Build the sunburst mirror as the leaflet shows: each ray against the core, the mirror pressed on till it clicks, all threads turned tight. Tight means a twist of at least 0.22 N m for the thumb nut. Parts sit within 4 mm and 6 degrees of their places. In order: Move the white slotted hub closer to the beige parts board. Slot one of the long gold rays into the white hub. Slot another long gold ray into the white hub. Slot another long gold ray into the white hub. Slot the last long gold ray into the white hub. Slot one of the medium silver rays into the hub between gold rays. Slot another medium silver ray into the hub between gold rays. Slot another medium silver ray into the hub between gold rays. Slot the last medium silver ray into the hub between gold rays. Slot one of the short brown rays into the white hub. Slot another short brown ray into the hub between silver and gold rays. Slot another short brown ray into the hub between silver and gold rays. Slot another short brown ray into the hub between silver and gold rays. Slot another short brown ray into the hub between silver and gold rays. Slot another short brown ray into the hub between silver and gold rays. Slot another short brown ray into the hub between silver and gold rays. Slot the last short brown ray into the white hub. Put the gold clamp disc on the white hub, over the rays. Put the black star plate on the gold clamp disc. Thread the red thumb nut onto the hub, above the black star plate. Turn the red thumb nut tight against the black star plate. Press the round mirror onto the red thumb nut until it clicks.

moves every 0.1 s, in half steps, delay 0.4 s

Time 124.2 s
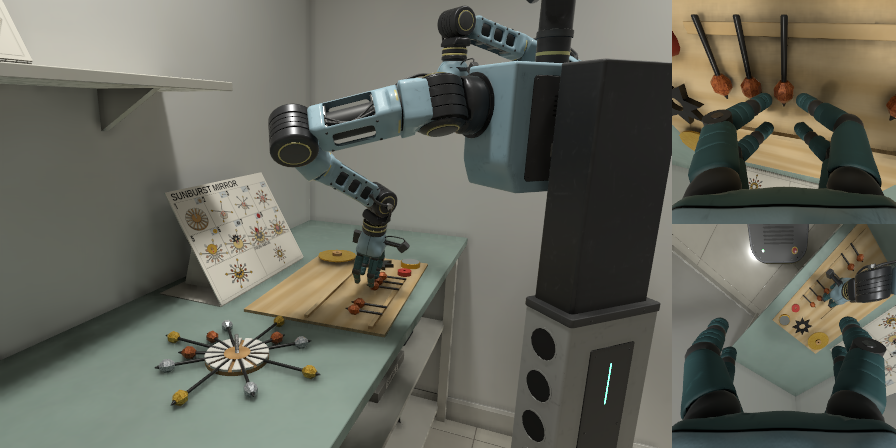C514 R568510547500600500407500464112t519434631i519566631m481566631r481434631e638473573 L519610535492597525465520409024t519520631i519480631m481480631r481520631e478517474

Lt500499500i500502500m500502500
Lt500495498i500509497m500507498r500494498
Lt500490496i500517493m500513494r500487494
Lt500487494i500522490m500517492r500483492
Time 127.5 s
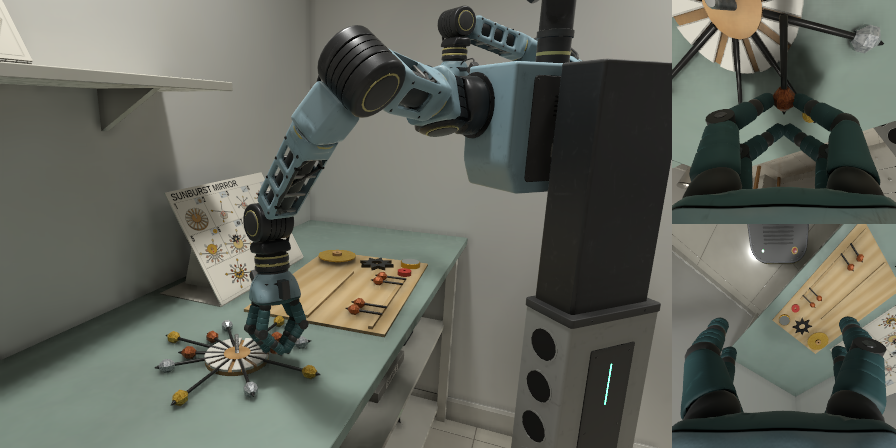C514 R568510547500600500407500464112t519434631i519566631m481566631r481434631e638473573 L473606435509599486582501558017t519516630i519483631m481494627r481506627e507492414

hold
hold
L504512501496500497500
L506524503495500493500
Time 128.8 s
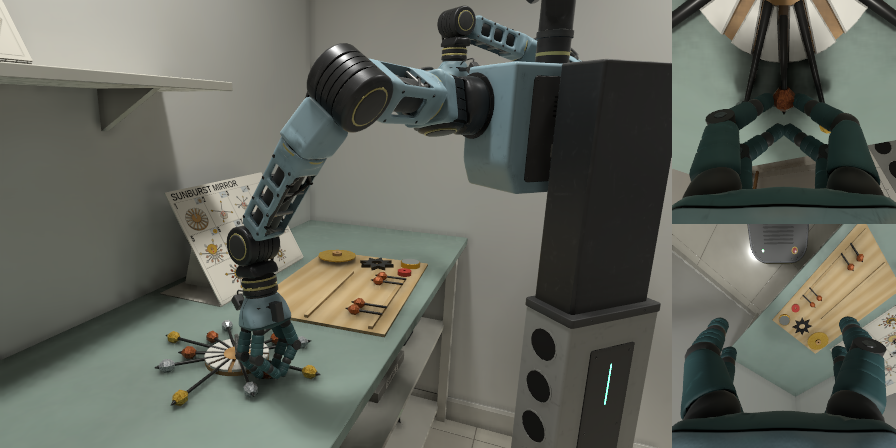C514 R568509547500600500407500464112t519434631i519566631m481566631r481434631e638473573 L472614430515598485573500568017t519516630i519483631m481494627r481506627e503497417

Lt500501500i500499500m500499500r500501500
Lt500503500i500497500m500497500r500503500
Lt500504500i500495500m500495500r500505500
Lm500496500r500504500
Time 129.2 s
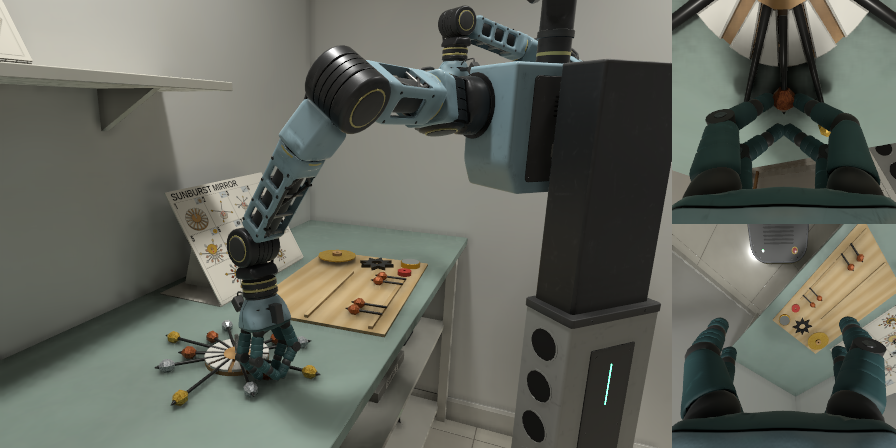C514 R569509547500600500407500464112t519434631i519566631m481566631r481434631e638473573 L472614430514598485573500568017t519516631i519483631m481494627r481506627e502498417

L504498499i500498500m500493501r500507501
Lm500492502r500508502
Lm500492503r500508503
Lm500494502r500506502
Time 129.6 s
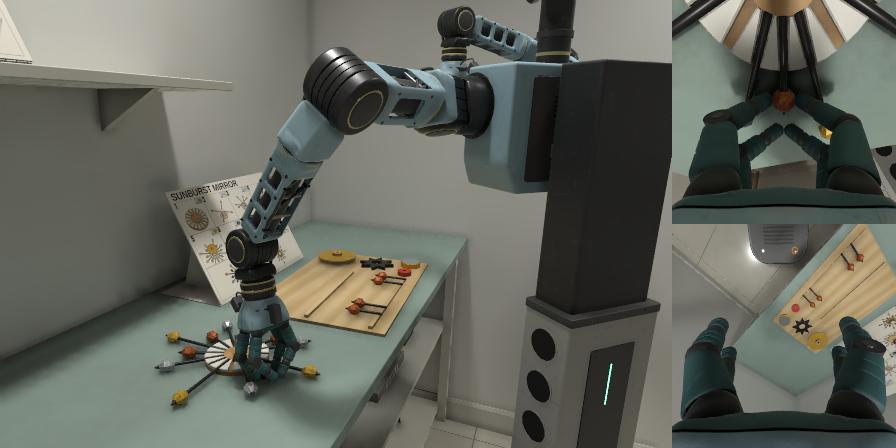C514 R568510547500600500407501464112t519434631i519566631m481566631r481434631e638473573 L471615431515598485573500568023t519519631i519480631m481491628r481509628e502498418

Lm500496502r500504502
Lt500501500m500497501
Lr500502501
Lr500501500
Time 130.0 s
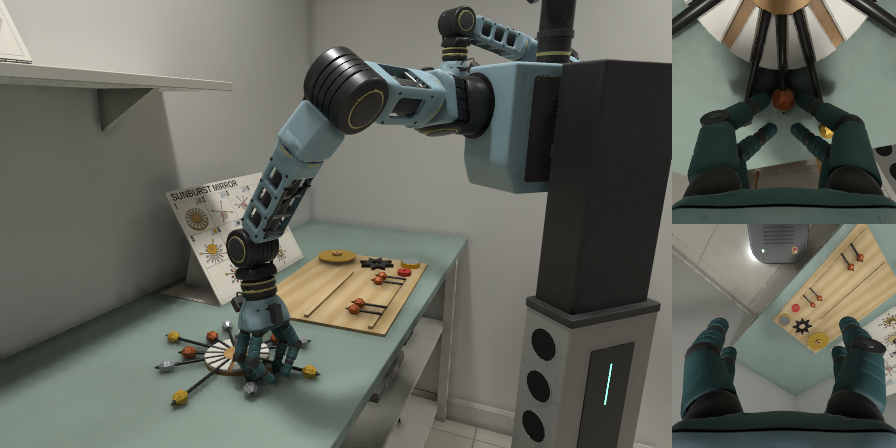C514 R568509547500600500407500464112t519434631i519566631m481566631r481434631e638473573 L471615431514598485573500568027t519521631i519478631m481482630r481518630e502498418

hold
L502496498
L502484498
L502470500i500502500m500501500r500499500
L507448507500498502500t500496499i500507498m500506498r500494498e526478482
L513434519500496502500t500499500i500501500m500501500r500499500
L528432548501492504500t500496499i500507498m500506498r500494498
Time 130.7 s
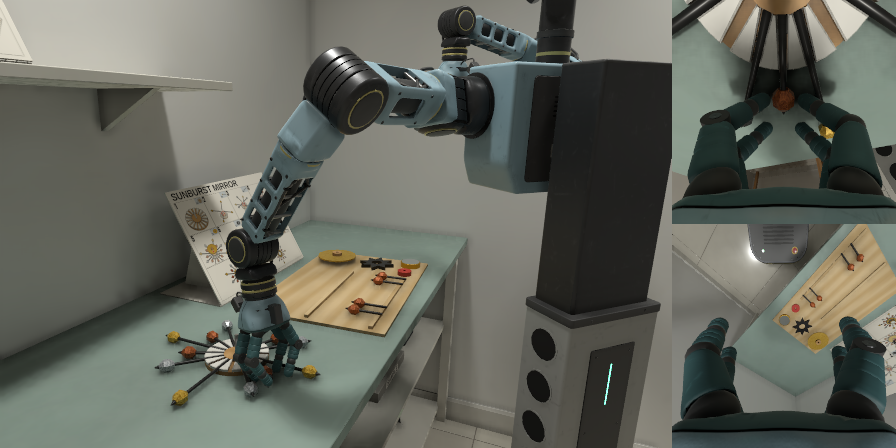C514 R568509547500600500407500464112t519434631i519566631m481566631r481434631e638473573 L471615431514598485573500568028t519522631i519478631m481479631r481521631e502498418

L542440579503486507500t500500501i500498501m500498501r500502501
L559460617502482509500e502482502
L572478644504476511500e486500510
L581492662504474513500e463518524
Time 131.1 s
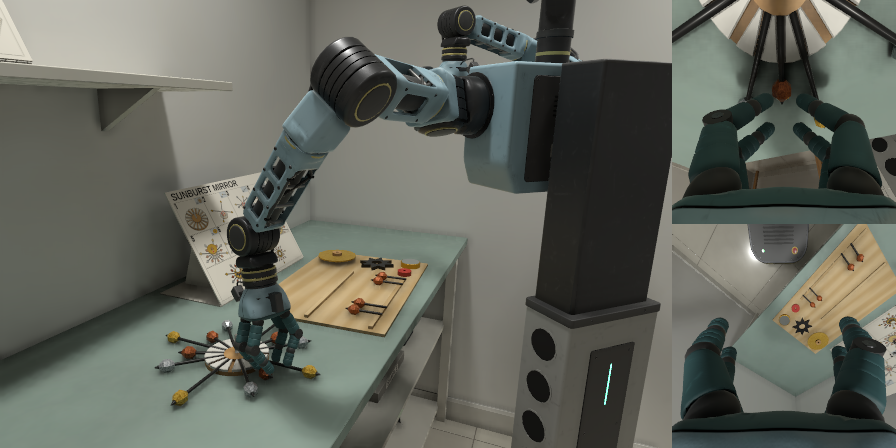C514 R568509547500600500407501464112t519434631i519566631m481566631r481434631e638473573 L472607432514598485573501569022t519520631i519482631m481482630r481518630e507493415

L586496669504472513500e447534535
L588498671503472515500e429546552
L590498672503472515500e414558575
L590498672503472515500
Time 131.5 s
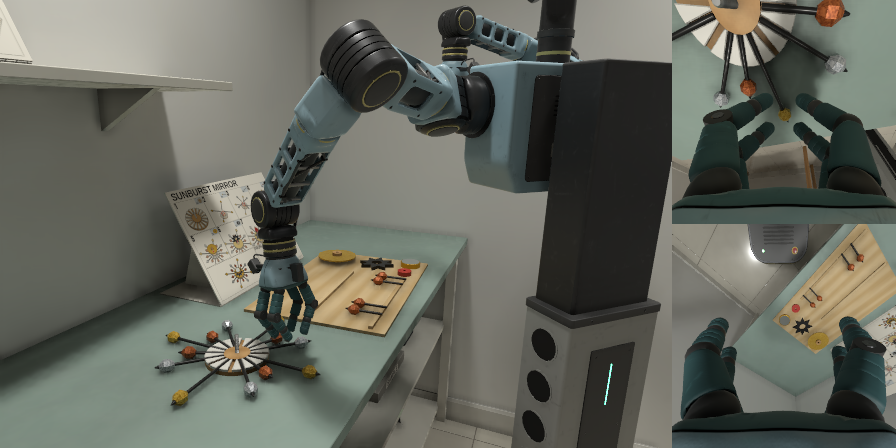C514 R569510547500600500407501464112t519434631i519566631m481566631r481434631e638473573 L479601447511598486567503574023t519520631i519481631m481481631r481519631e507491415

L588500669503472515500
L582504660503474515500
L573508642502476513500
L559510609502482509500
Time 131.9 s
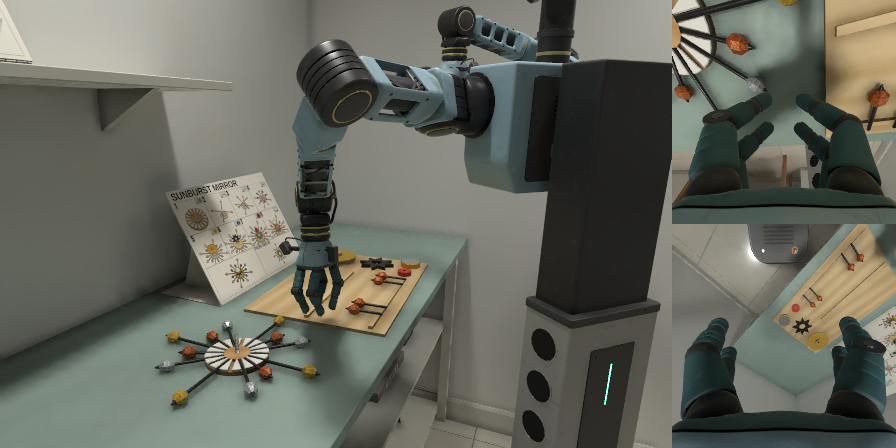C514 R568509547500600500407501464112t519434631i519566631m481566631r481434631e638473573 L492601474505599488555507583024t519520631i519480631m481480631r481520631e497497422

L543510575501488506500
L527506542
hold
L505500505502498500500
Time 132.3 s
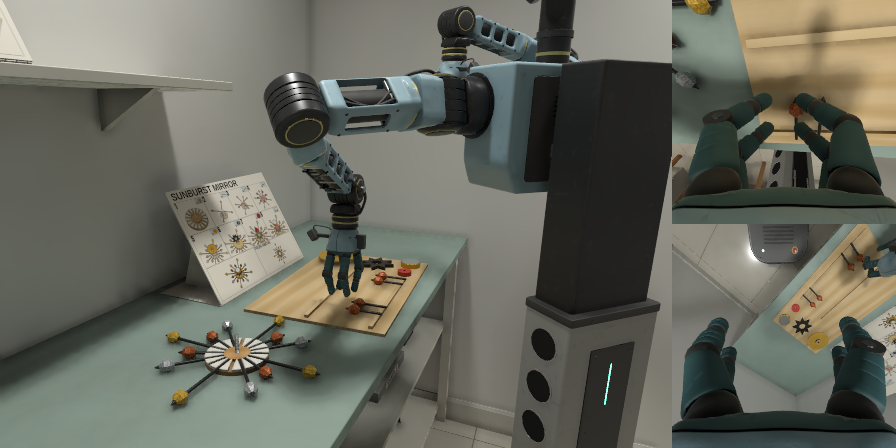C514 R568510547500600500407501464112t519434631i519566631m481566631r481434631e638473573 L504602500498599489542511590024t519520631i519480631m481480631r481520631e481506446

hold
hold
hold
L500516498
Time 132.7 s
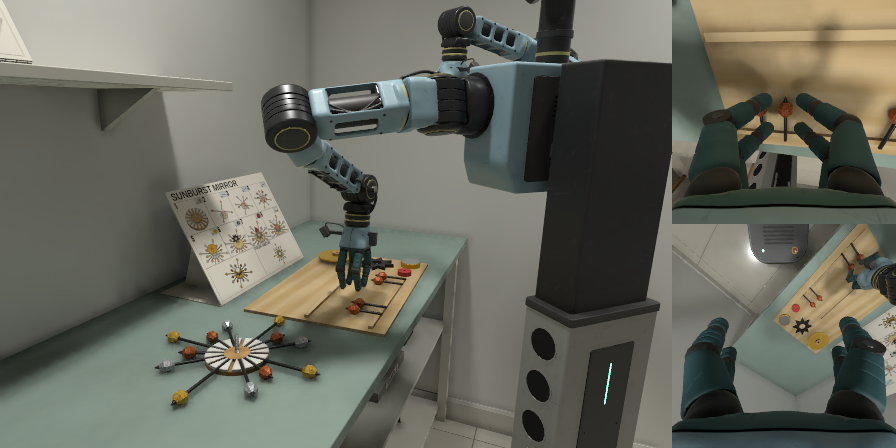C514 R568509547500600500407500464112t519434631i519566631m481566631r481434631e638473573 L509603509496599489537512592024t519520631i519480631m481480631r481520631e478509459

L498534498
L497548495
L497550495
L499542494
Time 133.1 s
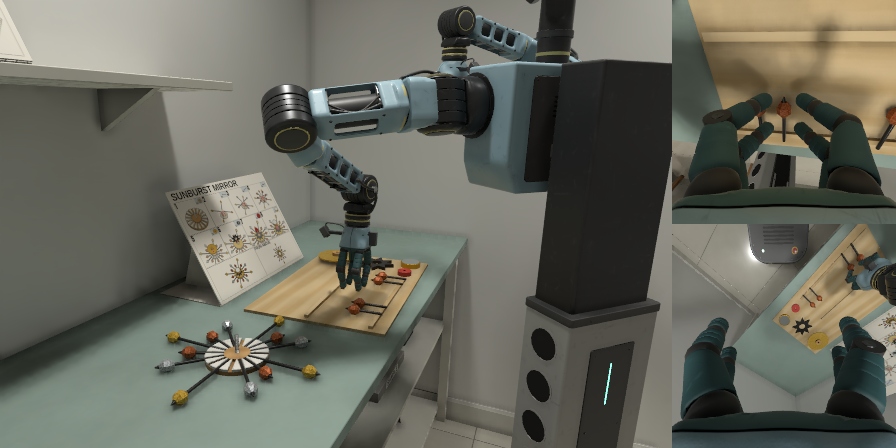C514 R568510547500600500407500464112t519434631i519566631m481566631r481434631e638473573 L509603510496599490536511593024t519520631i519480631m481480631r481520631e478509459

L501530496
L501518496
L502510498t500494500i500506500m500505500r500495500
L502506498
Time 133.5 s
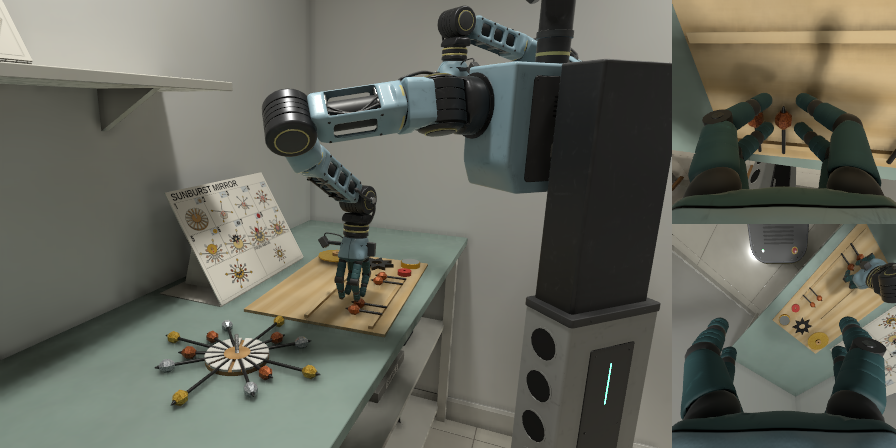C514 R568510547500600500407500464112t519434631i519566631m481566631r481434631e638473573 L509610509496599489536511592024t519520631i519480631m481480631r481520631e478511462

L502504498t500494500i500506500m500505500r500495500
Lt500498499i500503499m500503499r500497499
Lt500496497i500507496m500510496r500491496
Lt500492496i500513494m500516493r500485494
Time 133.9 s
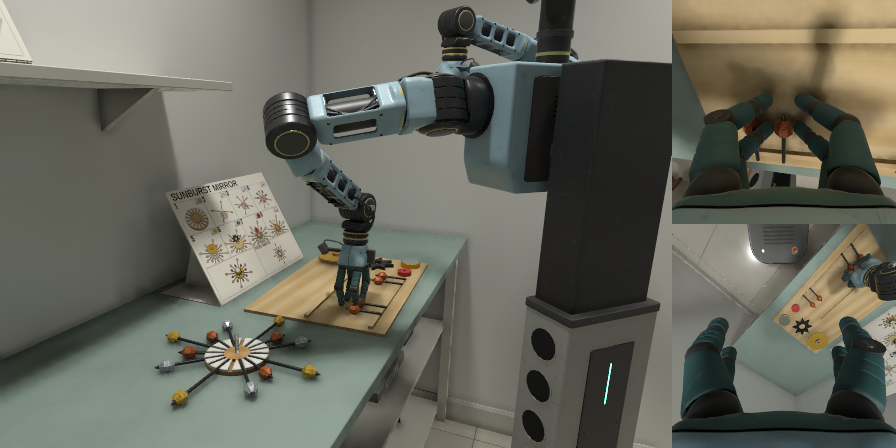C514 R568509547500600500407500464112t519434631i519566631m481566631r481434631e638473573 L509614509496599489536511593019t519517632i519482631m481482631r481518631e478512464

Lt500491496i500515493m500519492r500482493
Lt500493497m500519492r500481492
Lt500498499i500504498m500515494r500485494
L502498498t500504502i500494503m500505499r500495499
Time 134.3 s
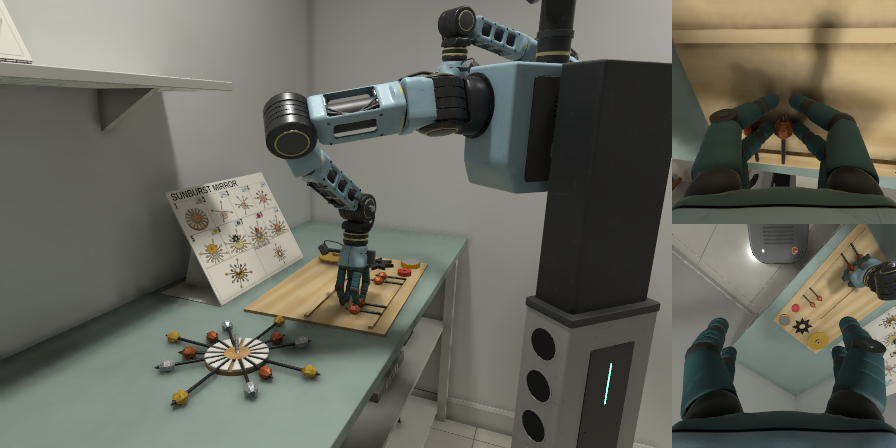C514 R568510547500600500407500464112t519434631i519566631m481566631r481434631e638473573 L509614509496599490536511593006t519511630i519489629m481483631r481517631e478512464

L502486498t500505502i500493503m500504499r500496499
L500470498
L496450491500496500500t500498499i500503498m500512496r500489496
L490434480500492500500t500492496i500512494m500519492r500482492
L472434456502484500500t500491496i500513493m500520491r500481491
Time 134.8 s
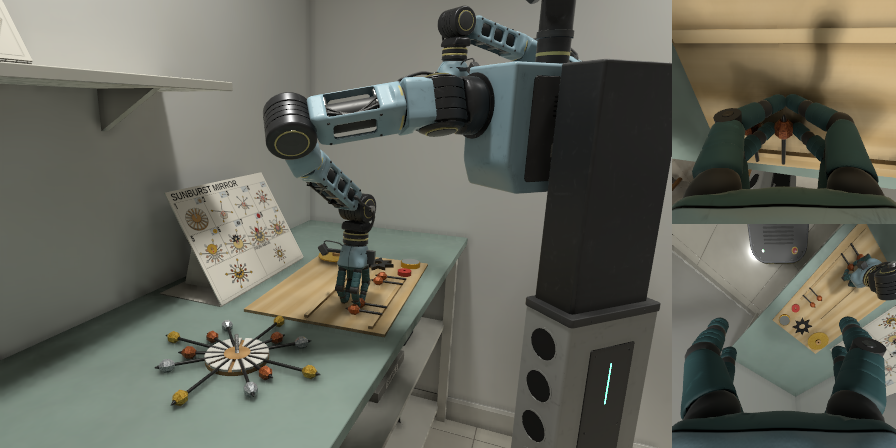C514 R568510547500600500407500464112t519434631i519566631m481566631r481434631e638473573 L509614509496599490536511593000t519509629i519493628m481483631r481517631e478512464

L452442430502474500500i500509496r500481492
Re496500499 L428462399504464499500t500501501i500499501m500510496r500490497e558464346
L407480377504456499500t500505502i500493503m500504498r500496499e579464340
L396492362504450499500t500505502m500504499e593466351
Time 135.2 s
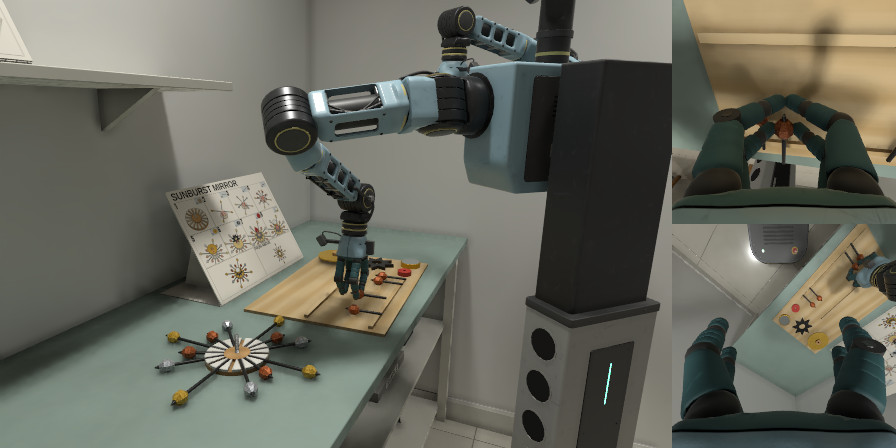C514 R568510547500600500407500464112t519434631i519566631m481566631r481434631e638473573 L507607507496599490534511593000t519508628i519495627m481484631r481517631e478510459

L388498359504446501500t500501501i500498501m500507498r500493498e594470377
L384498360504446501500t500495498i500507497m500515494r500485494e587474405
L380498361504446503500t500491496i500513494m500520492r500480492e575478429
L373496364504446503500r500481492e558488450
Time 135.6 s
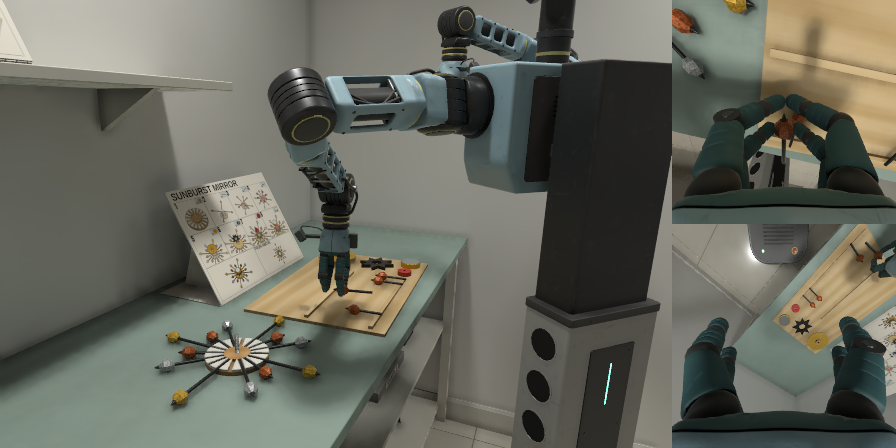C514 R568509547500600500407500464112t519434631i519566631m481566631r481434631e638473573 L496601492499600492516508598002t519510629i519492628m481483631r481517631e485504437

L371496366504446503500t500498499i500504498m500515494r500485494e541496467
L368498371506446503500t500504502i500494502m500505498r500495498e526508479
L365498375505446505500t500506502i500492503m500504499r500496499e507518493
L364498379503446505500t500504502i500494503e489526506
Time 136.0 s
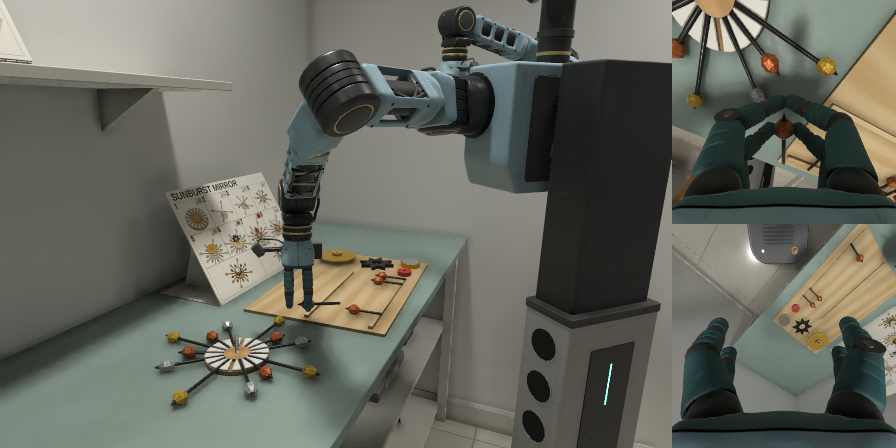C514 R568509547500600500407500464112t519434631i519566631m481566631r481434631e638473573 L477601471502600494487506599000t519507628i519495627m481484631r481516631e500499420

L364498383503446505500t500498499i500503499m500511496r500489496e476536520
L373502397503452505500t500491496i500512494m500518492r500481492e461540531
L388510414503458505500t500491496i500513493m500519492r500480492e458544539
L418526438501468504500i500509495r500481492
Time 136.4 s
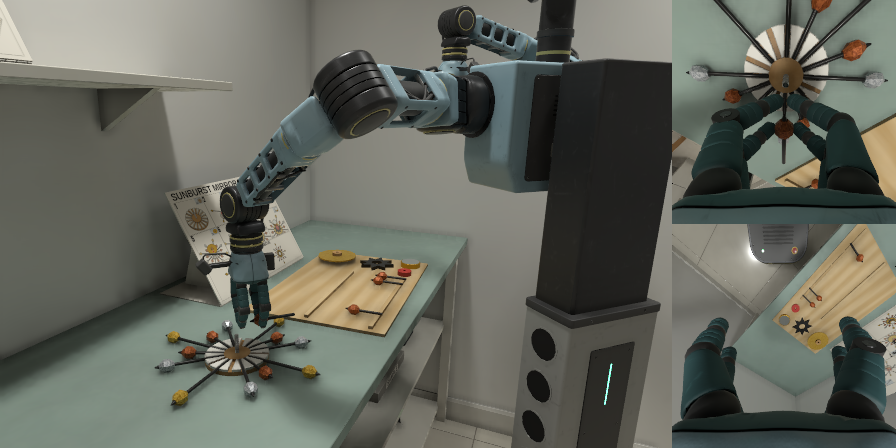C514 R568509547500600500407500464112t519434631i519566631m481566631r481434631e638473573 L456601450502600498458503591005t519512630i519490629m481483631r481517631e505500415

L445538459499478504500t500501501i500499501m500510497r500490497
L469540480t500505502i500493503m500504499r500496499
L485534491497496504500t500505502i500493503m500504499
L496522499t500502501i500498501m500507498r500493498
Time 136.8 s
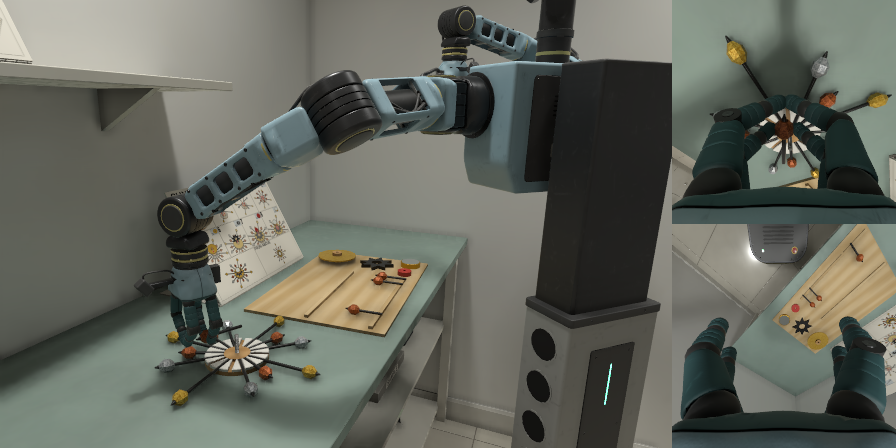C514 R568509547500600500407500464112t519434631i519566631m481566631r481434631e638473573 L437602434502600501436501577000t519507628i519495627m481484630r481516631e501506419

L500510500t500495498i500508497m500515494r500485494
Lt500491496i500513494m500520492r500480492
Lm500519492
Lt500498499i500504498m500515494r500485494
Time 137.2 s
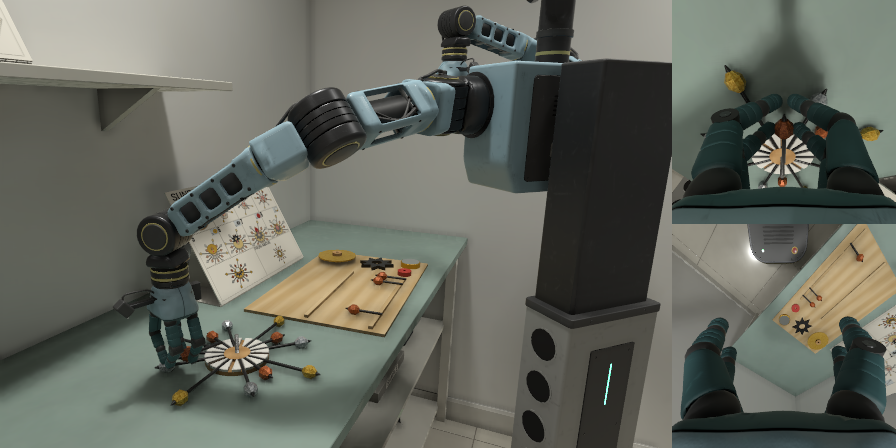C514 R568509547500600500407500464112t519434631i519566631m481566631r481434631e638473573 L431608430501600501431500572006t519512630i519490629m481483631r481517631e495511424

Lt500505502i500493502m500505498r500495498
L502500500t500506502i500492503m500504499r500496499
L506510499497500504500
L509520498495500507500t500497499i500504499m500511496r500488496
L509528498t500491496i500513494m500518492r500481492
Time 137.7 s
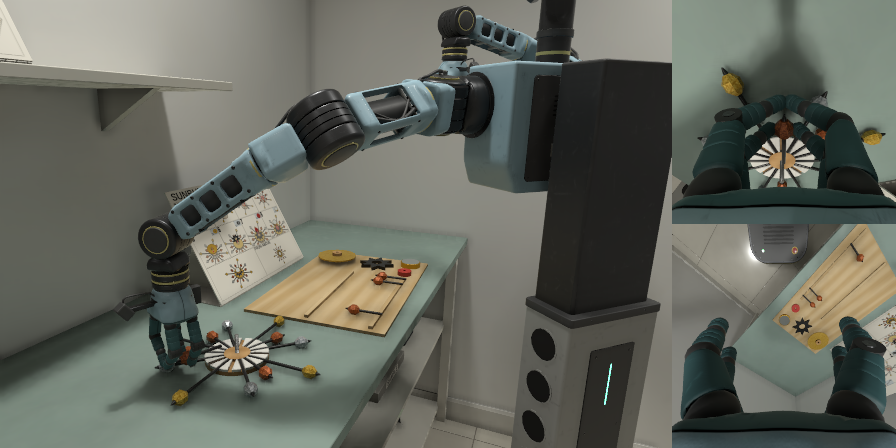C514 R568509547500600500407500464112t519434631i519566631m481566631r481434631e638473573 L431609430500600500431500572000t519508628i519495627m481484631r481517631e495512425

L507528497t500491496i500514493m500519491r500480491
L506522501i500509496m500519492r500481492
L506516501t500501501i500499501m500510497r500490497
L507510503t500506503i500492503m500504499r500496499
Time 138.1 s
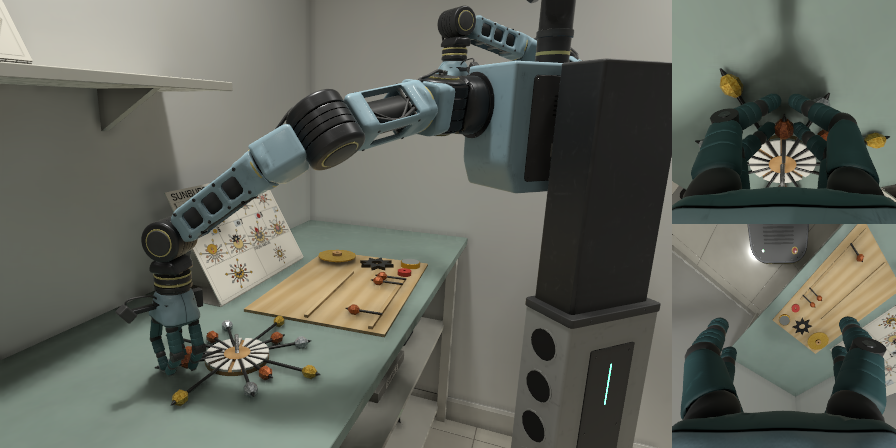C514 R568509547500600500407500464112t519434631i519566631m481566631r481434631e638473573 L431611430498600498431500572003t519511629i519491629m481484631r481517631e495512425

L507506503t500505502m500504499
L507502503t500501500i500498500m500507497r500492497
Lt500497499i500504498m500511496r500489496
Lt500500499i500501499m500507497r500492497
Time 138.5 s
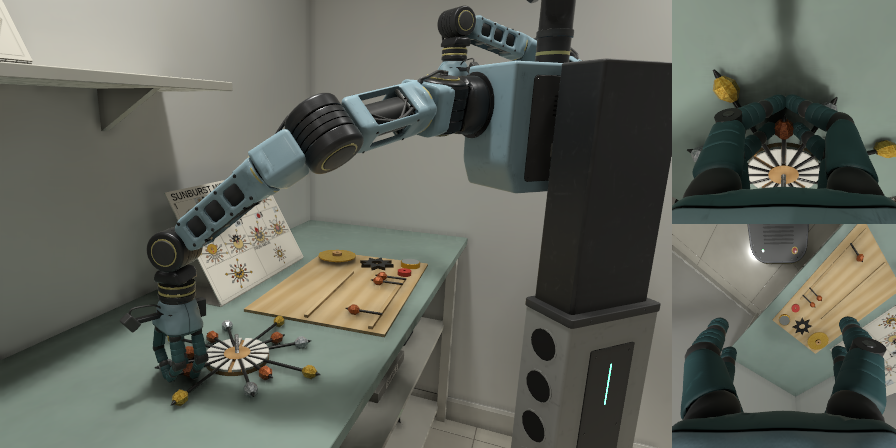C514 R568509547500600500407500464112t519434631i519566631m481566631r481434631e638473573 L432615430497600497431500572000t519508628i519494628m481484631r481517631e494513426

L504498501t500506501i500493501m500500499r500499499
Lt500511502i500487503m500495500r500504500
Li500488503r500505500
Lt500506501m500496501
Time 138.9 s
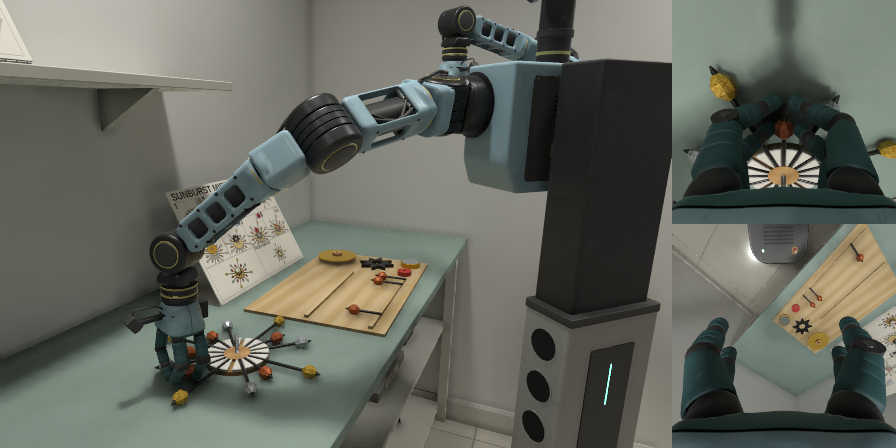C514 R568509547500600500407500464112t519434631i519566631m481566631r481434631e638473573 L432616431497600497431500572002t519510629i519492628m481484631r481517631e494513426

Lr500502500
Lm500499500
hold
hold
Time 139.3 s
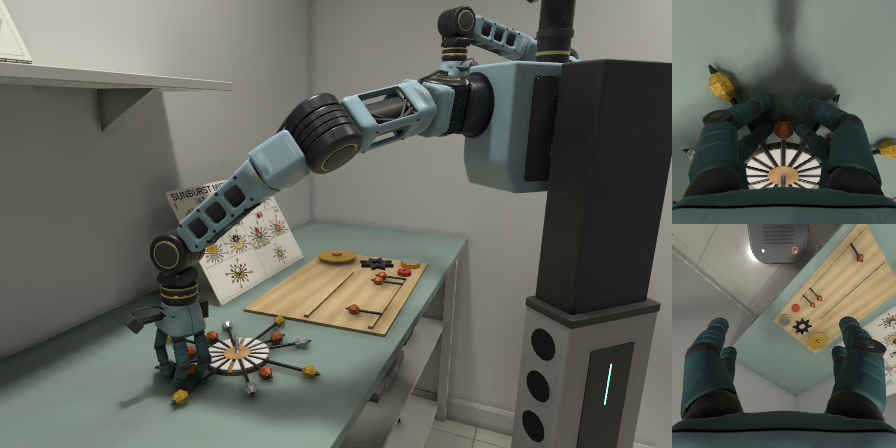C514 R568510547500600500407500464112t519434631i519566631m481566631r481434631e638473573 L433616431497600497431500572023t519520631i519481631m481480631r481521631e494513426

L502484498
L504468501i500501500r500499500
L509446506t500496499i500507498m500506499r500494499e519472475
L519432518500504502500t500499500i500501500m500500501r500499500
L537426540499512504500t500495499i500508498m500507498r500493498
L557430566501520504500t500500501i500498501m500499501r500501501
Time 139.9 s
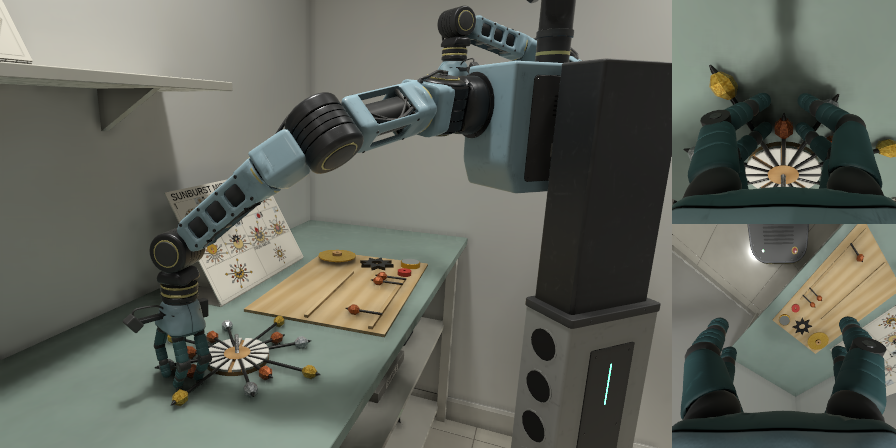C514 R568510547500600500407500464112t519434631i519566631m481566631r481434631e638473573 L433615431497600497431500572027t519522631i519479631m481478631r481522631e494513426

L582450595503528505500e538454462
L600470619503534507500i500496501r500503501e531462475
L613488635505540507500t500501500m500499500e519472485
L618496642505542507500e507482495
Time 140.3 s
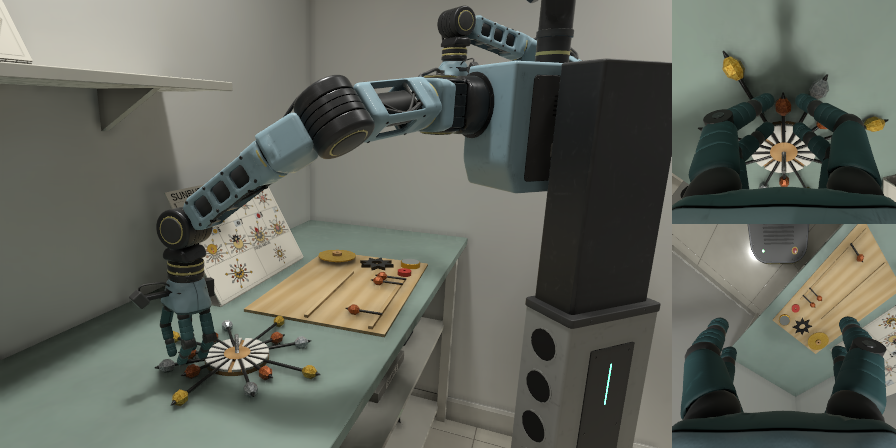C514 R568509547501600500407501464112t519434631i519566631m481566631r481434631e638473573 L436605435496600497433499574019t519518630i519484630m481482630r481517630e498507421

L621498645507542505500e493490507
L623498645507542505500e483500513
L623498645509542506500e471504523
L623498645509542506500e458518537
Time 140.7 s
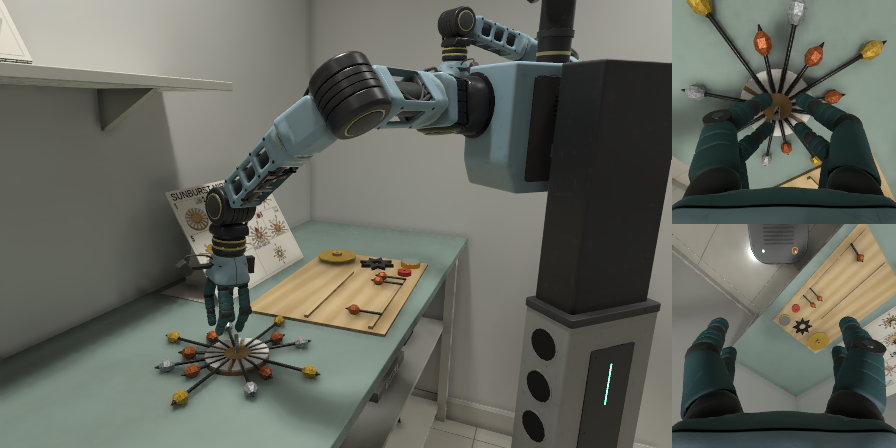C514 R568510547501600500407501464112t519434631i519566631m481566631r481434631e638473573 L450601453491600499448496585024t519520631i519480631m481480631r481520631e503500416

L623498644509542504500e446520551
L621498643509542504500e434526569
L621498643509542504500
L619498643509542504500
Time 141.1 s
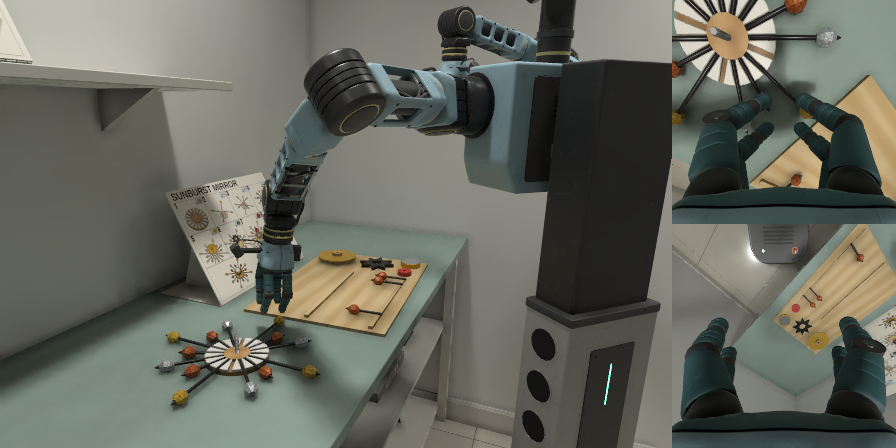C514 R568510547500600500407501464112t519434631i519566631m481566631r481434631e638473573 L468601475488599504469492595024t519520631i519480631m481480631r481520631e502499418

L621498643509542504500
L622498641509542504500
L622498641509542504500
L620498641510542502500
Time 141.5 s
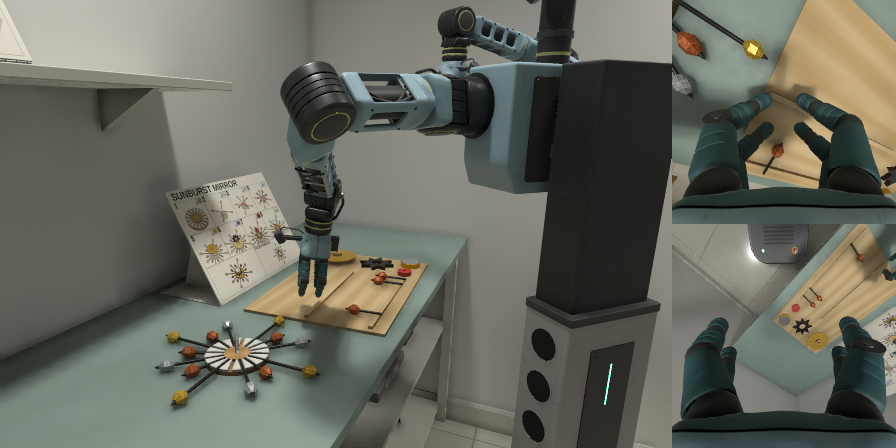C514 R568510547500600500407501464112t519434631i519566631m481566631r481434631e638473573 L487601498487599511491488599024t519520631i519480631m481480631r481520631e492502427

L612500631510540502500
L600502617508536501500e496522658
L579504588506528501500e507516623
L556506561506518501500e510510587
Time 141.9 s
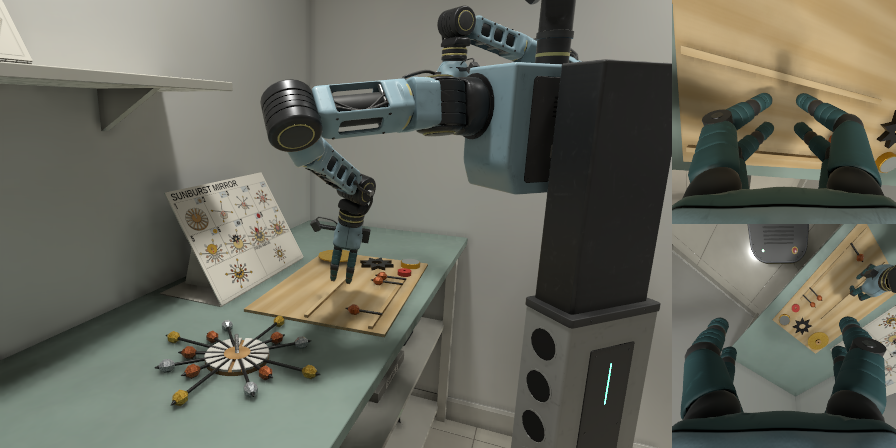C514 R568509547500600500407501464112t519434631i519566631m481566631r481434631e638473573 L505601521488598518514484598024t519520631i519480631m481480631r481520631e480507451

L532504535504510499500
hold
hold
hold
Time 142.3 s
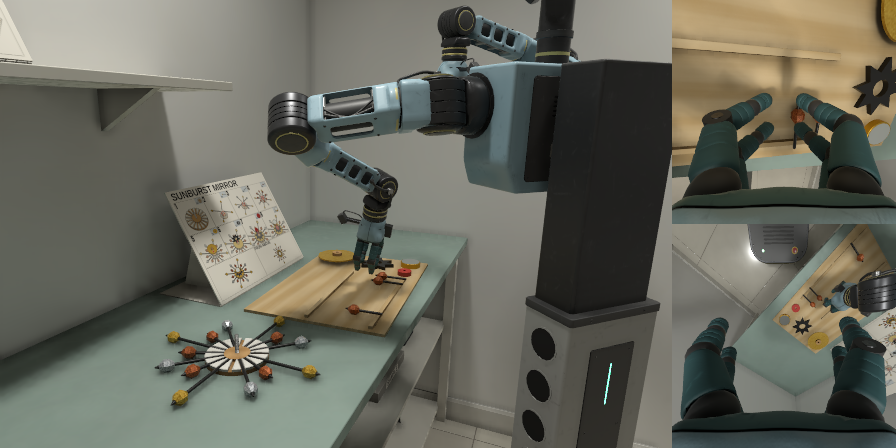C514 R568509547500600500407500464112t519434631i519566631m481566631r481434631e638473573 L520601539491597523532481593024t519520631i519480631m481480631r481520631e477511477

hold
hold
L501518504
L502536511500502502500
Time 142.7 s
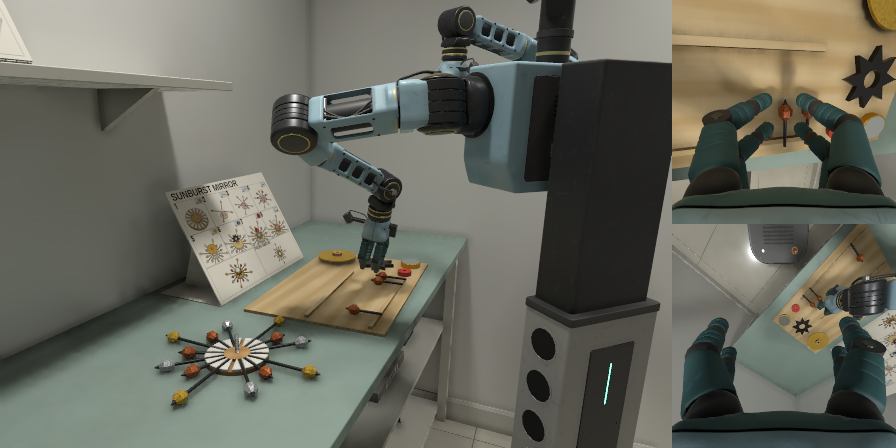C514 R568509547500600500407500464112t519434631i519566631m481566631r481434631e638473573 L522602542492597525535479591024t519520631i519480631m481480631r481520631e478512483

L504548513
L504550513
L504540509
L503530505
L504518503
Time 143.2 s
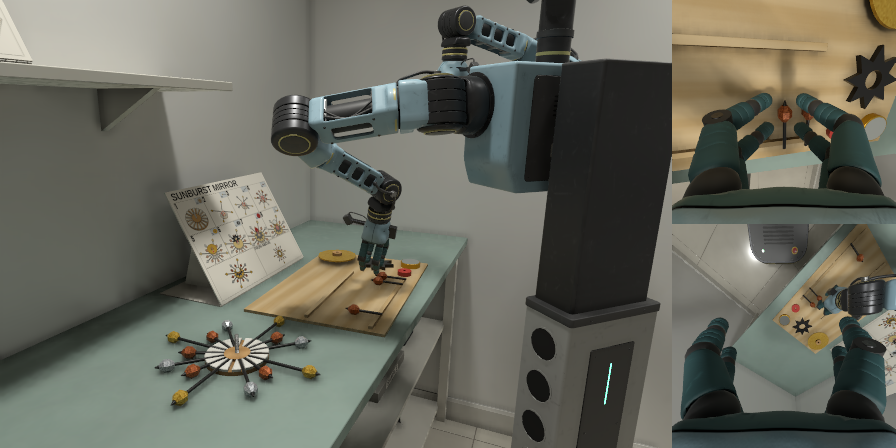C514 R568509547500600500407500464112t519434631i519566631m481566631r481434631e638473573 L522604543492597525535479591024t519520631i519480631m481480631r481520631e479513484

L504510501t500495500i500505500m500505500r500495500
hold
L502504500t500495500i500505500m500505500r500495500
Lt500499499i500502499m500502499r500497499
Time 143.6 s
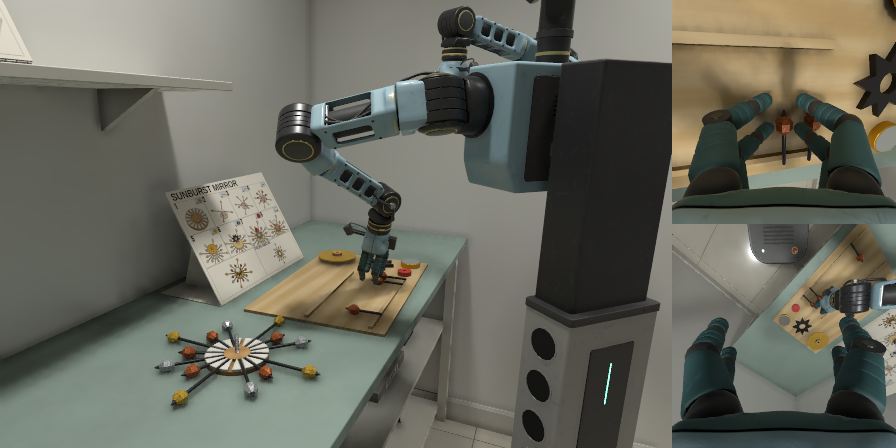C514 R568510547500600500407500464112t519434631i519566631m481566631r481434631e638473573 L523611545492597525536480591024t519520631i519480631m481480631r481520631e480516488

Lt500496498i500507497m500508497r500491497
Lt500492496i500513494m500515494r500484493
Lt500489495i500517492m500520491r500480491
Lt500492497i500512494m500519492
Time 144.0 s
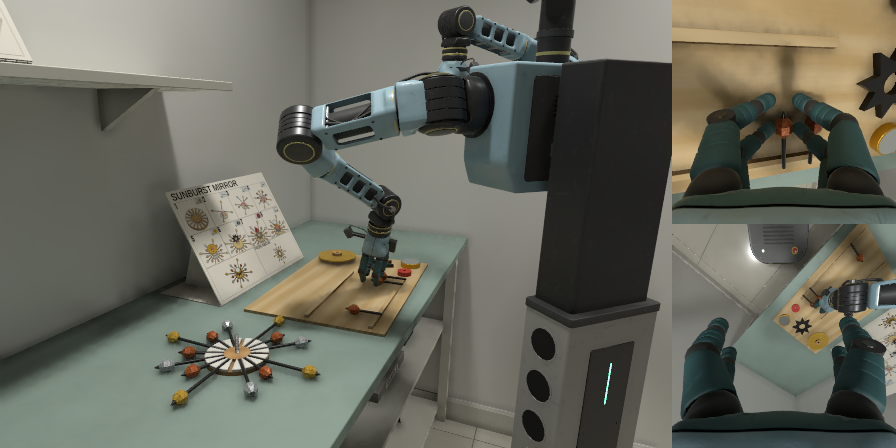C514 R568509547500600500407500464112t519434631i519566631m481566631r481434631e638473573 L523613545492597525536480591015t519515631i519484631m481482631r481518632e481517488

Lt500496499i500507497m500519492
Lt500502501i500498501m500510496r500490496
Lt500506502i500492503m500504499r500496499
L502498498
